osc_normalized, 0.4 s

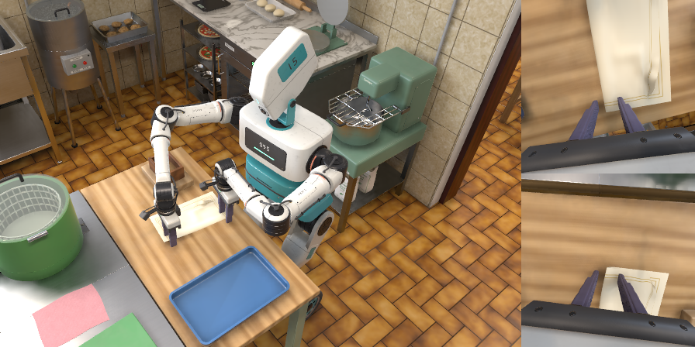R 524 -111 873, -1 -4 -100, -26 -97 4, 46. L 299 -51 873, -1 -3 -100, -26 -97 3, 46. Base. Camera 1121 855 2266, -54 -48 -69, -69 72 4

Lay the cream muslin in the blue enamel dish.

[0.003, -0.008, 0.000, 0.010, -0.004, 0.006, 0.44, -0.001, -0.004, -0.002, 0.000, 0.000, 0.000, 0.45, 0.000, 0.000, 0.000]
